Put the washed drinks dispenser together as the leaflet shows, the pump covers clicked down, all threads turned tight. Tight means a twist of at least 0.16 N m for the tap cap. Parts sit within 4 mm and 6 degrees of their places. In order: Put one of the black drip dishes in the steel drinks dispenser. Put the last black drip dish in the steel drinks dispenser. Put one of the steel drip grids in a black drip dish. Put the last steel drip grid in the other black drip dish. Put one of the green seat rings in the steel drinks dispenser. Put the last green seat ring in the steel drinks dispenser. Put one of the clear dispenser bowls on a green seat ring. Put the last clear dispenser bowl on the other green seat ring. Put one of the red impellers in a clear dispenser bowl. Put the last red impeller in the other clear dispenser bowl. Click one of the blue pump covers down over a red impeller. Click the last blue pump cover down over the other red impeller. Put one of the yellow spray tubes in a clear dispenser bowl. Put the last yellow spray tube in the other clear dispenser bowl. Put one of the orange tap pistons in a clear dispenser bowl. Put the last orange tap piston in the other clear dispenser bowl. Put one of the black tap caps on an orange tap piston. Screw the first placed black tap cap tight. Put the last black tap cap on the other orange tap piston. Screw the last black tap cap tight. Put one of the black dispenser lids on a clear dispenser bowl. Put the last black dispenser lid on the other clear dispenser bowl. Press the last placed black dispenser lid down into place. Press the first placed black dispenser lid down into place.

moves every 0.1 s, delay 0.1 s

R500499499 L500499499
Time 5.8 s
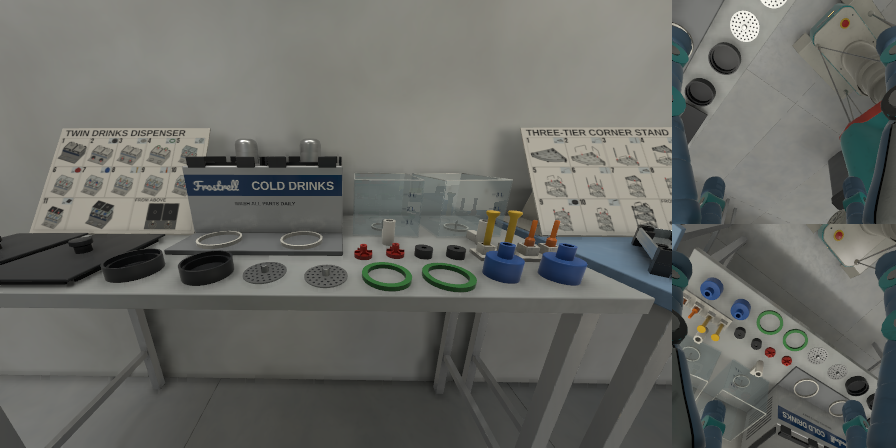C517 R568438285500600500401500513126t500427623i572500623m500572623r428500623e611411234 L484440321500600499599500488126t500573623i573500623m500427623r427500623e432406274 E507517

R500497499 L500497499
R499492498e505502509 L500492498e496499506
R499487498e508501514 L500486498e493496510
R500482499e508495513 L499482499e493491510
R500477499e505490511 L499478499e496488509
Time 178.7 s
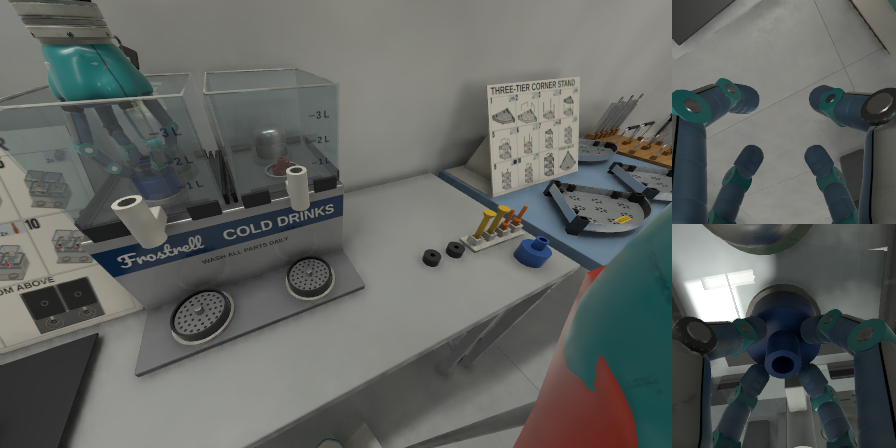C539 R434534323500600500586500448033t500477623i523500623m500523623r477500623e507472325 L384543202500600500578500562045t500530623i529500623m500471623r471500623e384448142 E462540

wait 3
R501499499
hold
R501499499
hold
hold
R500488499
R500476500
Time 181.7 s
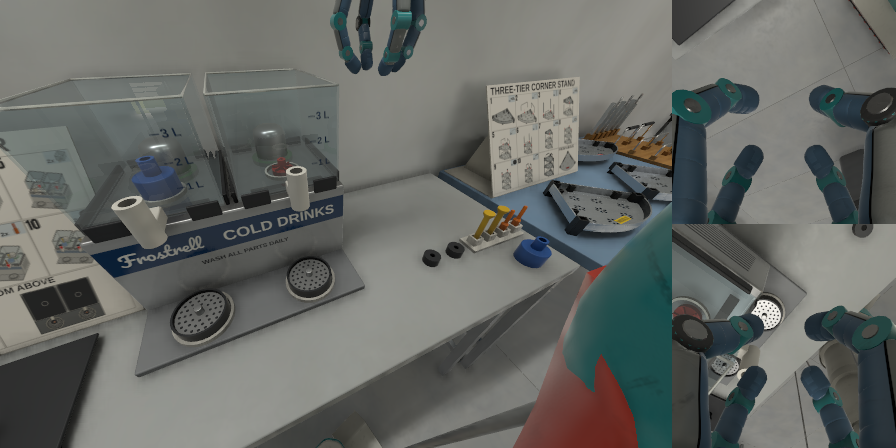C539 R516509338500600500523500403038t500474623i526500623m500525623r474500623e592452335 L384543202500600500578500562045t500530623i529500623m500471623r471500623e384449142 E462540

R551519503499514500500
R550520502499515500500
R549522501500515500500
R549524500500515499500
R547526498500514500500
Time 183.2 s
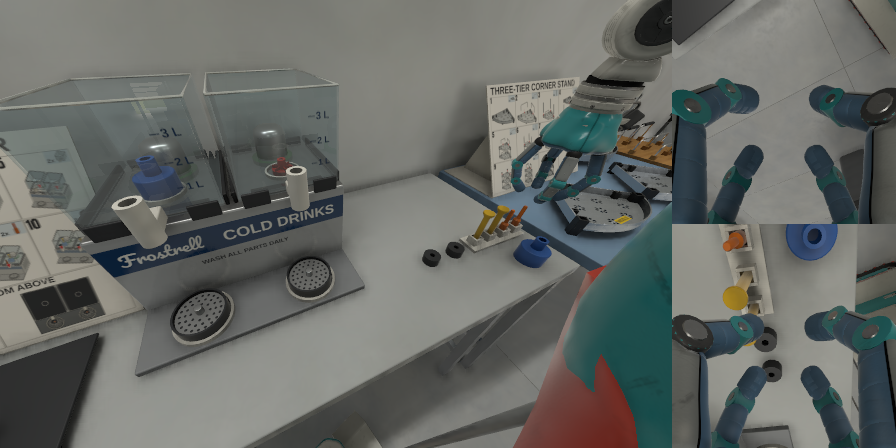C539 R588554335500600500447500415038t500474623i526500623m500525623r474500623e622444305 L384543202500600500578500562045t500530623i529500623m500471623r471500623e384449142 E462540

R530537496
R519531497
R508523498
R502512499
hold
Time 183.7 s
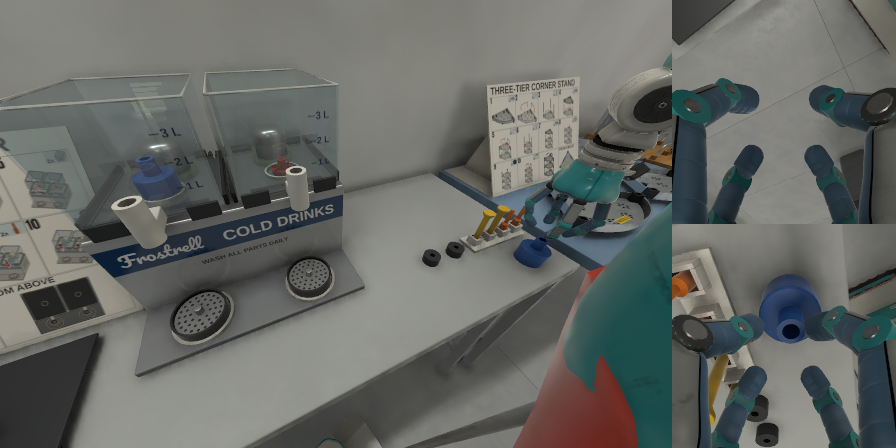C539 R601573333500600499442499419038t500474623i526500623m500525623r474500623e619452313 L384543202500600500578500562045t500530623i529500623m500471623r471500623e384449142 E462540

hold
hold
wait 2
R500498501
R500498502
R500499501
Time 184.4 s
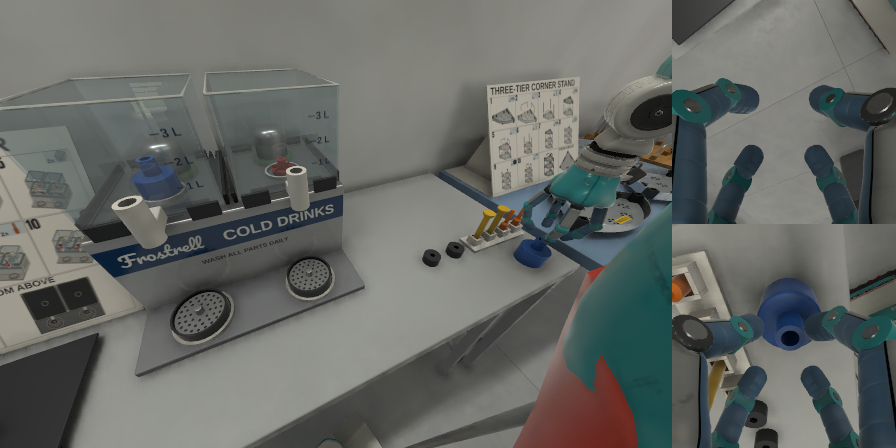C539 R601573334500600500442500419038t500474623i526500623m500525623r474500623e619452313 L384543202500600500578500562045t500530623i529500623m500471623r471500623e384448142 E462540

hold
hold
R500506496
R501513494
R501517495
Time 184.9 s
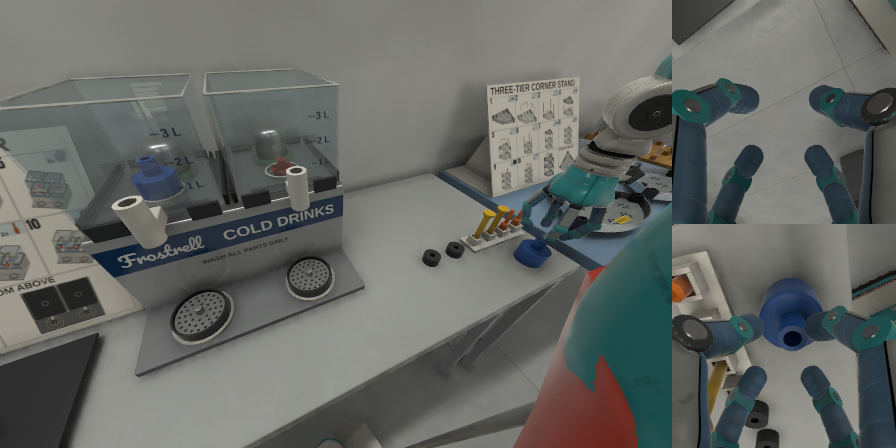C539 R601574333500600500442500419038t500474623i526500623m500525623r474500623e619453314 L384543202500600500578500562045t500530623i529500623m500471623r471500623e384449142 E462540

R501515498
R500509500
hold
R501499500
Rt500504500i497500500m500496500r504500500
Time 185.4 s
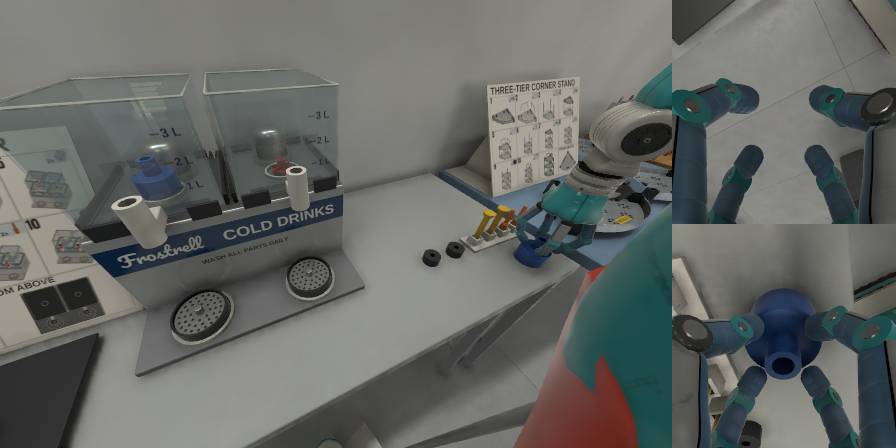C539 R601581332500600500442500419038t500474623i526500623m500525623r474500623e618458317 L384543202500600500578500562045t500530623i529500623m500471623r471500623e384448142 E462540

Rt500512500i489500500m500488500r512500500
Rt500512500i489500500r512500500
Rt500510500i488500500m500489500r511500500
Ri495500500m500494500
Rt500500499i495500500m500500499r501500499
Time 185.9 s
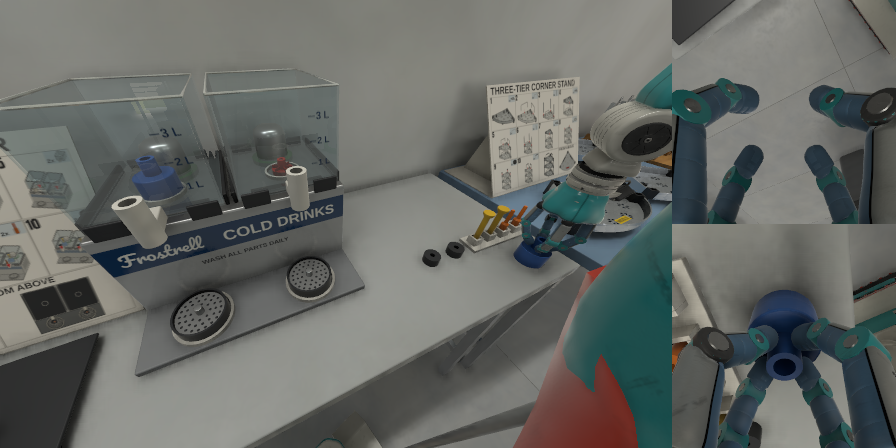C539 R601581332500600500442500419016t500486624i515500624m500515625r485500624e618458317 L384543202500600500578500562045t500530623i529500623m500471623r471500623e384449142 E462540

Rt500511494i486500492m500483491r516500491
Rt500520488i474500482m500471481r528500481
Rt500523485i470500477m500468476r532500476
Rt500520488i474500482m500472481r528500481
Rt500520487m500472480r529500480
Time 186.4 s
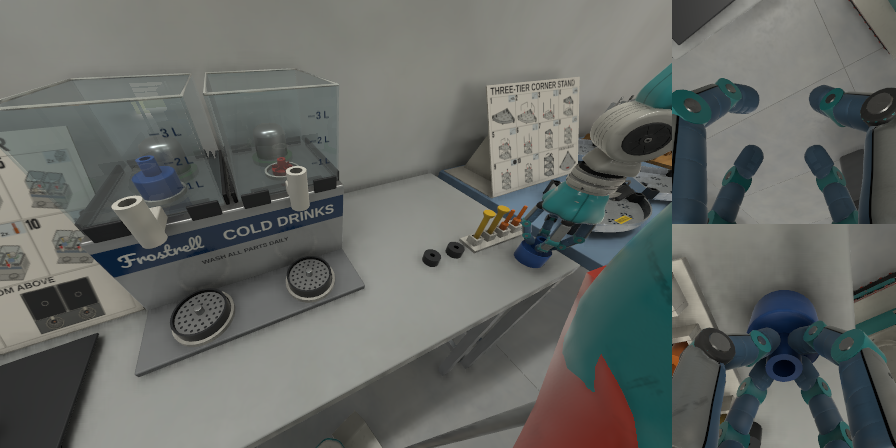C539 R601581332500600500442500419013t500487623i513500623m500514623r486500623e618458317 L384543202500600500578500562045t500530623i529500623m500471623r471500623e384448142 E462540

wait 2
R500489500
R499477500500499500500
R496463501501494500500
R492454501501488500500
R487451502500484500500
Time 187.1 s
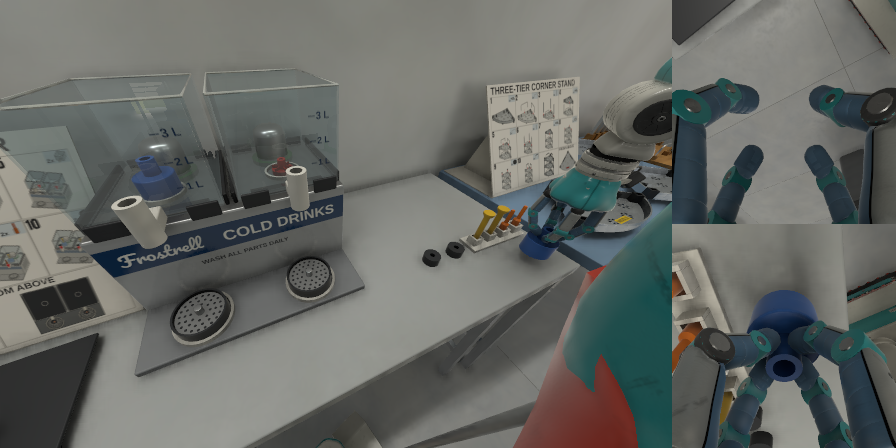C539 R600572333500600500445500417013t500487623i513500623m500514623r486500623e620451312 L384543202500600500578500562045t500530623i529500623m500471623r471500623e384448142 E462540

R482450504500483500500
R476453505500483500500t500522485i471500478m499468476r532500476e506483476
R470456506500483500500t500524483i468500475m499466473r534500473
R465460508500483500500t500527481i466500471m499463469r537500469
R463463508499483500500
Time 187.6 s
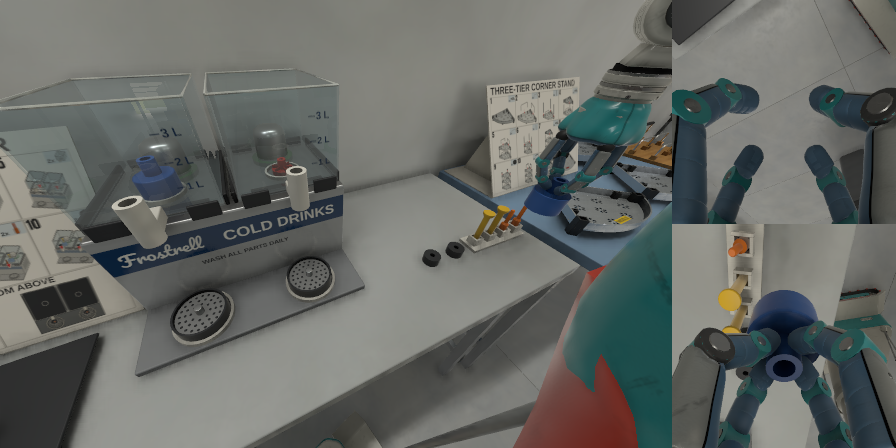C539 R589546335500600501473501404013t500488623i513500622m500514623r487500623e623439299 L384543202500600500578500562045t500530623i529500623m500471623r471500623e384449142 E462540

R459467509499483500500t500522486i471500479m499469477r531500477
R456470509500483500500t500519488i474500482m499472481r528500481
R455471509500483500500
R455472509500483500500
R455473508500483500500
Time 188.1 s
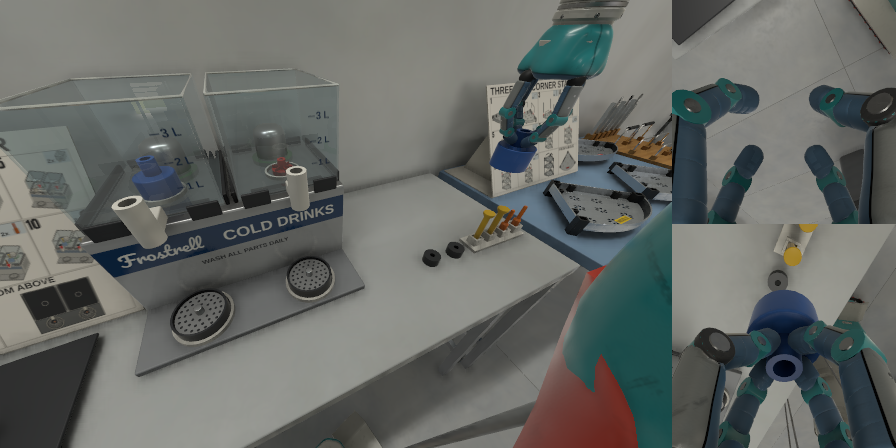C539 R567529339500600500504500400013t500487623i513500622m500514623r486500623e621442305 L384543202500600500578500562045t500530623i529500623m500471623r471500623e384448142 E462540

R455473507500483500500
R454473506500483501500
R453474505500483501500
R453474504500483500500
R453474503500483500500e465506531
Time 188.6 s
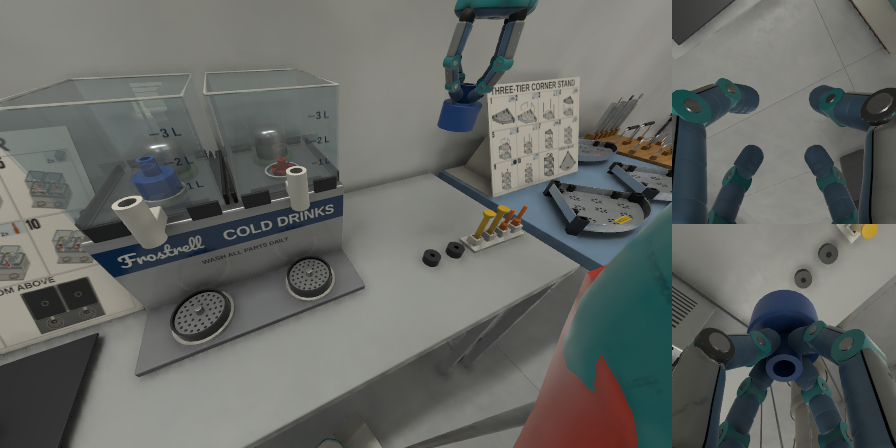C539 R542515343500600500536500407013t500487623i513500622m500514623r486500623e610449322 L384543202500600500578500562045t500530623i529500623m500471623r471500623e384449142 E462540

R453474502500483500500
R452474501500483500500m499471480
R452477500500483500500
R451479499500483500500m499471480
R449483499501483501500m499471480
